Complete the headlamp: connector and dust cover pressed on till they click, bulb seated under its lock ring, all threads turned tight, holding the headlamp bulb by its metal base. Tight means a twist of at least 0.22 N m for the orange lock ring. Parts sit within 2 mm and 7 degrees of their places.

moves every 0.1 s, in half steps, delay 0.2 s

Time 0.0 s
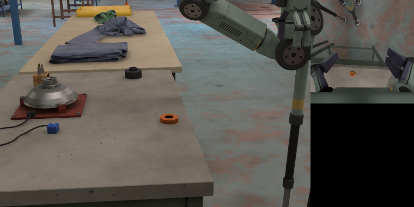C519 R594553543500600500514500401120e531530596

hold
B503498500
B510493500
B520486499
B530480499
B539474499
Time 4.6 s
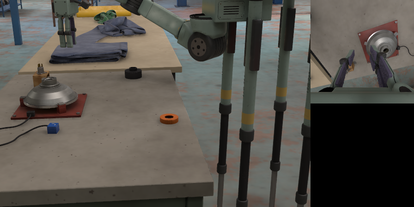C519 R416565618501600499475500403043e475537677

R412524571502510502500
R414528575500512502500
R418530575500512502500
R424534572502510502500
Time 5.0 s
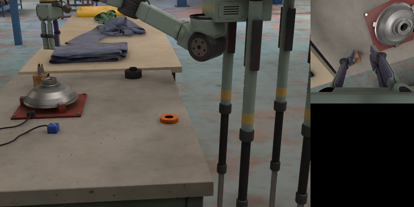C519 R398570634501600499467500406043e472541674

R435536564502506502500
R452536547502504504500
R469532528
R484520509500502502500
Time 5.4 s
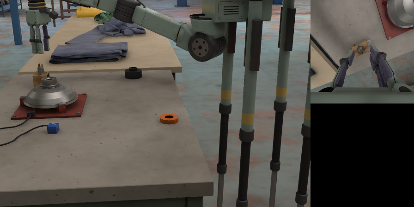C519 R385578648501600500462500408043e467545669

hold
R500500498
hold
R500502500
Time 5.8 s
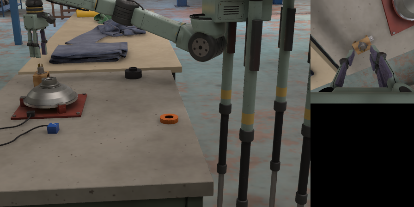C519 R383581649500600500461500408043e467546669

R496520498
R494540498
R494558500
R496562500
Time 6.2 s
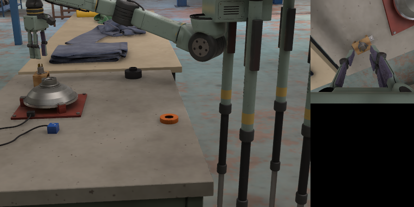C519 R382585649500600500461500408043e467548670

R498552500
R498536500500500502460
R500520500500500500460
R500508500500500500460
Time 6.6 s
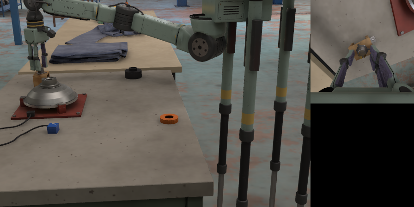C519 R381595649500600500461500408043e467553673

R500500500500500500461
R500500500
hold
hold
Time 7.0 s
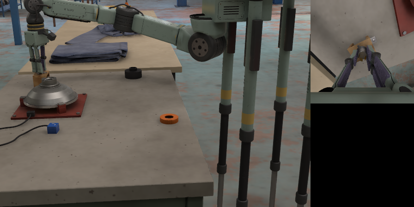C519 R382596649500600500461500408023e467554673

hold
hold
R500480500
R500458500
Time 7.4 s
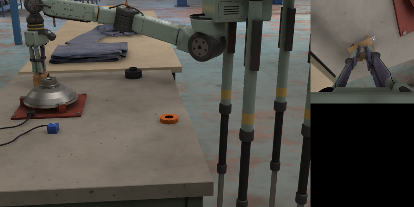C519 R382596649500600500461500408022e467554673

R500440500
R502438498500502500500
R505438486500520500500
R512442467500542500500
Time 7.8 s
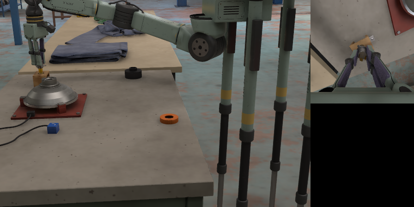C519 R382586649500600500461500408023e466548670

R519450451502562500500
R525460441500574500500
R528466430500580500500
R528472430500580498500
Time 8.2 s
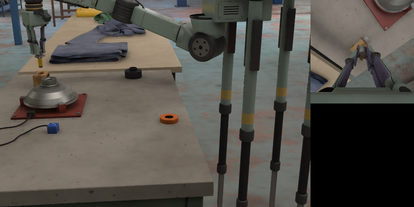C519 R385575640499600500427500431022e467542666

R528474428498582498500
R528478430498580500500
R530478428500580500500
R528480428500580500500
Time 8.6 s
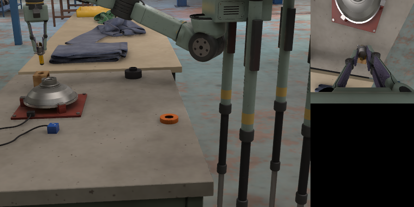C519 R391569624500600500401500484022e467538663

R528482426498582500500
R530484428498580500500
R530488428500578500500
R530490428500578500500
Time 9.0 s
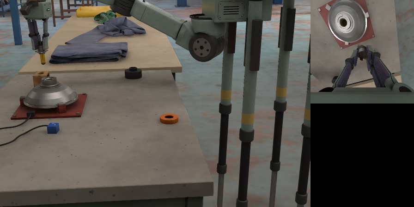C519 R397566609500600500409500541022e467534658

R530494426498578500500
R528500428498574500500
R523510443500552498500
R514518465500526498500
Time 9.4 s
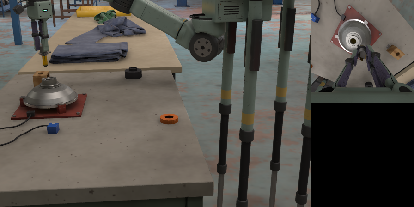C519 R404564593500600500445500584022e467531652

R507516482498512500500
R502508492
hold
hold
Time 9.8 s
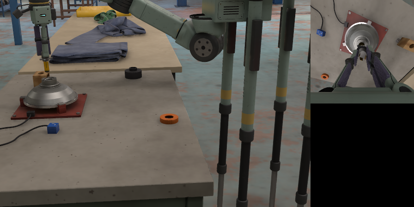C519 R405567588500600500456500590022e466531650

hold
R504514502500498500500
R508530502
R506542502500498500500
R502546502
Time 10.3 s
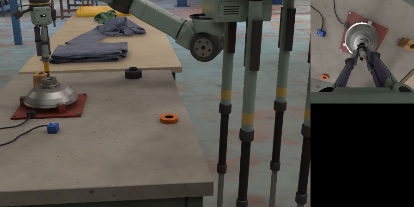C519 R406569588500600500455500589022e466532652

R500548500
R500546500
R500536500
R500526500
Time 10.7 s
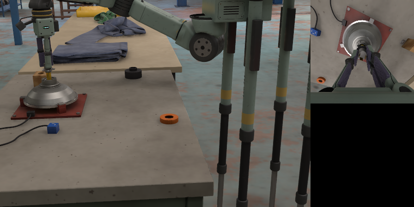C519 R407579588500600500455500589022e465536655

R500518500
R500514500
R500508500
hold
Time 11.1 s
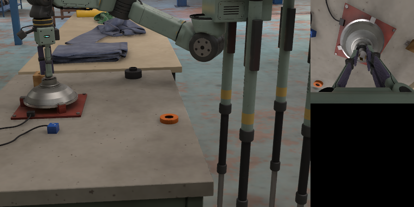C519 R407584588500600500455500589022e465538656

hold
R500502500500500498513
R500500500
hold
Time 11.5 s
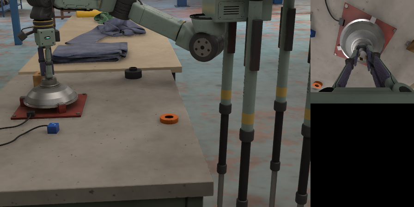C519 R407585588500600500455500589022e465538656

R500498500
hold
hold
hold
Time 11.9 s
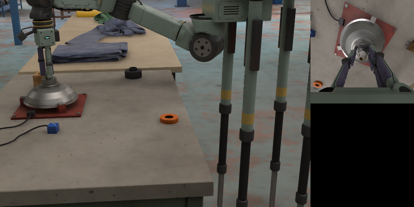C519 R407585589500600500455500589035e465538656

hold
R500478500500498500540
R506456498500496500540
R528440490500486502540
R555444481500474500536
R585466471500460500500
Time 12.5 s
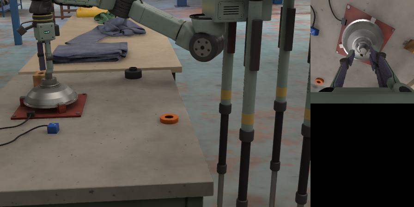C519 R409577588500600500450500587049e466535655

R604490464500452500500
R612508462502450500500
R616516462502450498500
R616522462500450498500
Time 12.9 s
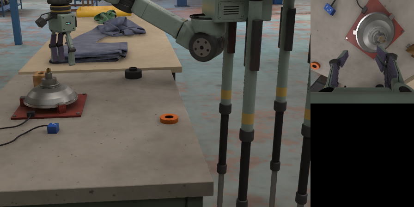C519 R429573581499600500425499567077e469531659

R614526460500448498500
R612528462500448498500
R614532460500448496500
R612534460500448496500
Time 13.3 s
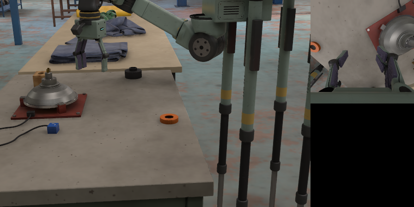C519 R453578572499600500406499535077e469533660

R612536462500448498500
R612538462500448498500
R610540462500450498500
R606544462500450498500
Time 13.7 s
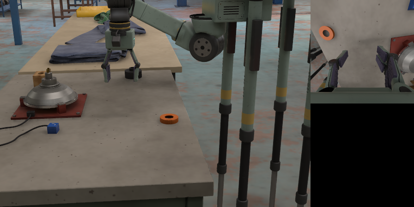C519 R477586564499600501400499497077e465535653

R606548462500450498500
R600550464500454498500
R587548471500462498500
R561544479498474498500
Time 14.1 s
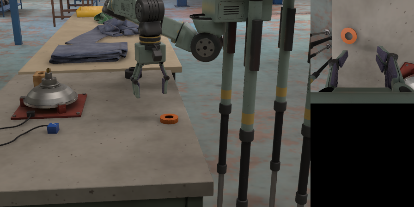C519 R499595556499600501407499462077e461538638

R535538488498488498500
R518524493498496498500
hold
hold
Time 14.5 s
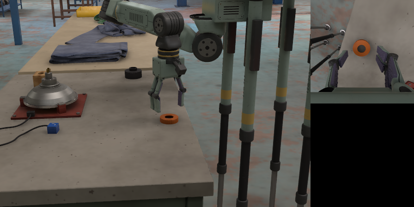C519 R508603553499600500413500451077e460540629

hold
R498518502
R498536502
R498540502
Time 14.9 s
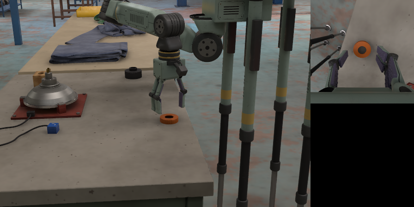C519 R508605553500600500413500451077e460541629

R500530502500500500460
R500518502500500500460
R500508500500500500460
R500504500500500500460
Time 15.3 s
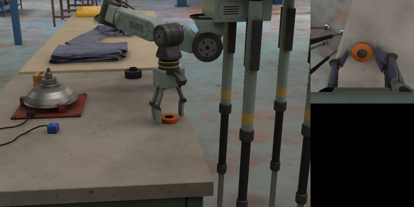C519 R508611553500600500413500451070e459543629

R500502500500500500460
R500500500500500500490
R500500500500500500490
R500500500500500500490
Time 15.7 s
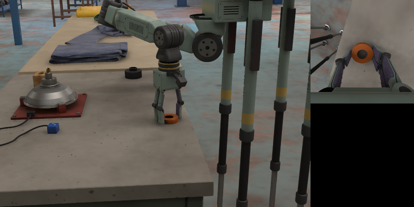C519 R508612553500600500413500451057e459543629

hold
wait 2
R496480500500498500500
R488458503500494500500
R467440512500482500500e502496532
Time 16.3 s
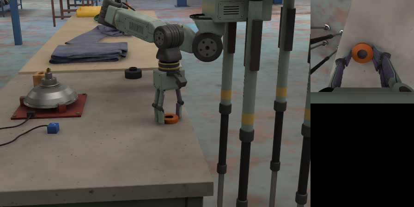C519 R508611553500600500413500451056e459543629

R443434519500470500500e499506550
R419436526502458500500e495518562
R408442531502450500500
R400446536502446500500
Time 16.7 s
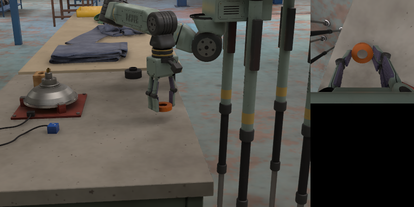C519 R499599556500600499422500438056e459544639

R394452536500446502500e511498561
R392458536500446502500e515488555
R394460536502448502500e519478549
R392464536502446502500e514488537
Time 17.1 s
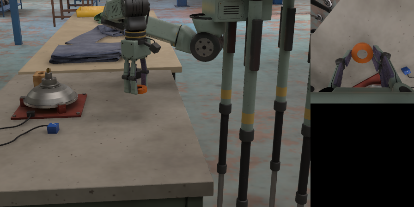C519 R478588564501600499451500413056e461546652

R388466536500446502500e516484531
R388468538500446502500e513486525
R392470538500448502500e509490516
R390474538500448502500e508482508
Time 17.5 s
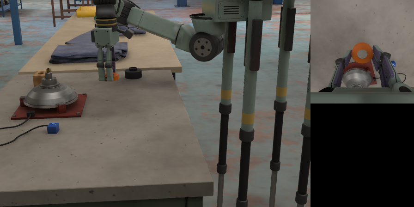C519 R455580571501600500488500401056e464543659

R388476536500446502500e504488500
R390480536500446502500e495502488
R388484536500448502500
R394490534500454504500
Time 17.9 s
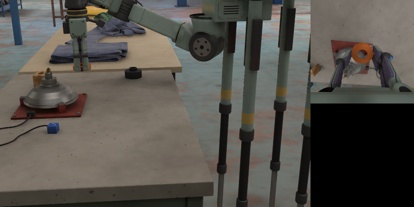C519 R432574580501600500527499404056e464542659

R404496531500462504500
R431508522502476502500
R455516514502488502500
R476514505
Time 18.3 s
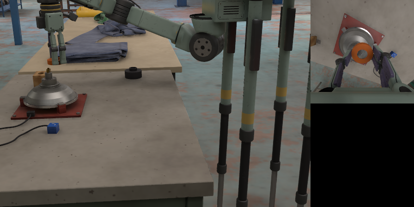C519 R411572587501600499555499417056e462543654

hold
R498500500
hold
hold
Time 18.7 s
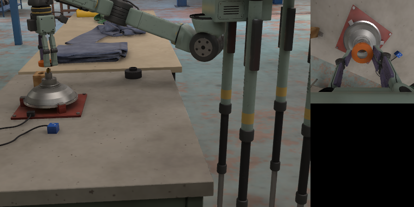C519 R406574588500600500558500418056e461544653

hold
R500516498
R500532498
R500546500
R500546500e501512516
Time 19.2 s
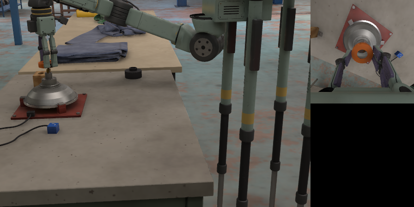C519 R406577588500600500558500418056e461546654

R502538500e503500512
R502526500e505496510
R500522500e502502508
R500518500
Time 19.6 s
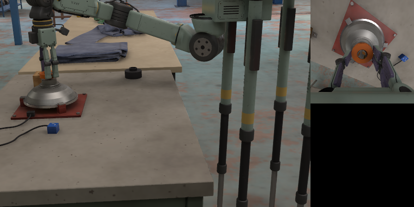C519 R407586588500600500558500418056e461547656

R500512500
R500504498
hold
hold
